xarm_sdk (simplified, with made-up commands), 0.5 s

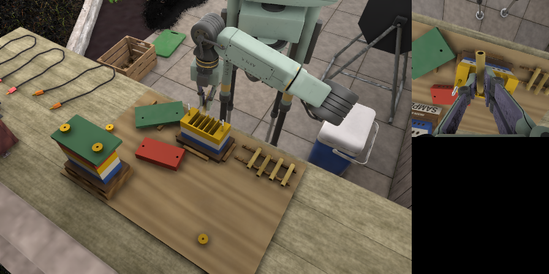R 447 -158 168, 3 -1 -100, 9 100 -1, 12. Base. Camera 1076 -22 824, -59 -13 -80, -21 98 0
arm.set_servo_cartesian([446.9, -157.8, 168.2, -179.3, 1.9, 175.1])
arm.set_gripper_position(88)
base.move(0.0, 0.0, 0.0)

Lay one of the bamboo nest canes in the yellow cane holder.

arm.set_servo_cartesian([458.4, -179.4, 159.0, -179.6, 4.2, 160.3])
arm.set_gripper_position(3)
base.move(-0.1, -0.1, 0.0)
